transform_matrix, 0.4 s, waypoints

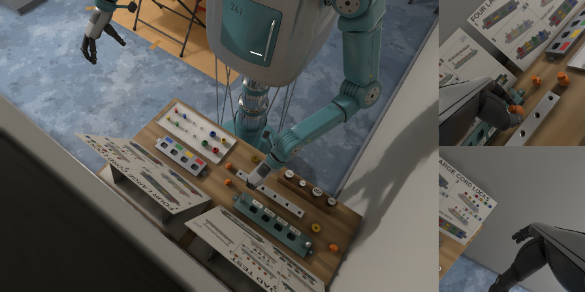R 397 -368 341, 0 0 -100, 99 -17 0, 96, tips 15 -12 123, 21 106 124, 4 106 125. L 385 253 60, 0 -1 -100, -99 16 0, 7, tips 15 -31 124, 15 -62 125, 6 -44 64. Base. Camera 717 363 974, -36 -30 -88, -61 79 -1
right matrix: 0.170 0.985 0.002 0.397 0.985 -0.170 0.000 -0.368 0.001 0.002 -1.000 0.341; gripper: 0.096; thumb: 0.015 -0.012 0.123; index: 0.021 0.106 0.124; middle: 0.004 0.106 0.125
left matrix: -0.160 -0.987 -0.002 0.385 -0.987 0.160 -0.005 0.253 0.005 0.001 -1.000 0.060; gripper: 0.007; thumb: 0.015 -0.031 0.124; index: 0.015 -0.062 0.125; middle: 0.006 -0.044 0.064
base: 0.000 0.000 0.000

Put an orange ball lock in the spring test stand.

right matrix: 0.168 0.986 0.002 0.397 0.986 -0.168 0.000 -0.368 0.001 0.002 -1.000 0.341
left matrix: -0.030 -1.000 0.000 0.441 -1.000 0.030 -0.002 0.333 0.002 0.000 -1.000 0.065; gripper: 0.000; thumb: 0.015 -0.039 0.122; index: 0.016 -0.054 0.123; middle: 0.006 -0.045 0.063
